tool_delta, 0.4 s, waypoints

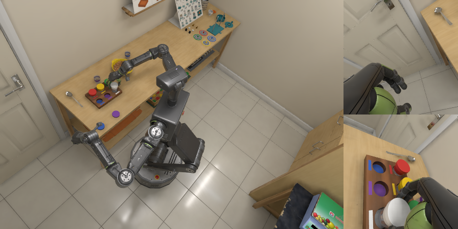R -203 1458 1151, -2 100 1, -97 -2 -26, 50, tips 14 12 124, 24 77 125, 5 78 126, -10 43 56, -22 42 51. L -326 1387 620, 1 100 0, 90 -1 -43, 26, tips 15 -26 125, 24 -67 126, 6 -67 126, -10 -40 66, -21 -39 60. Base. Camera 1551, 15 83 53, 98 -18 0

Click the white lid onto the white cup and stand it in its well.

R502499527498499500485t502535492i498484497m501483494r500500500l500500500 L500500500500500500501t500500500i500499500m500499500r500500500l500500500 B500500500
